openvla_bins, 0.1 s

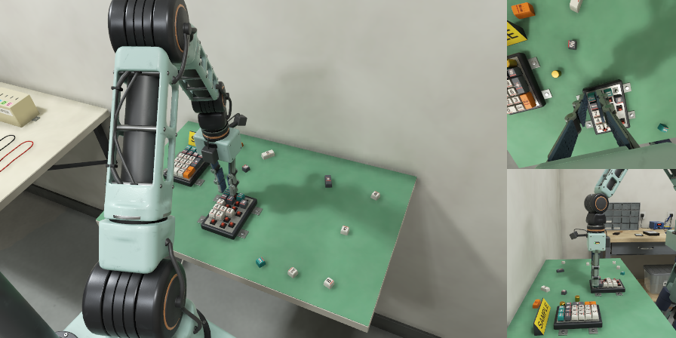R -68 45 1124, 10 71 69, 89 24 -38, 21. Base. Camera 847, -10 -72 -69

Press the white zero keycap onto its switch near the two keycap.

129 124 127 128 125 125 89 128 128 128
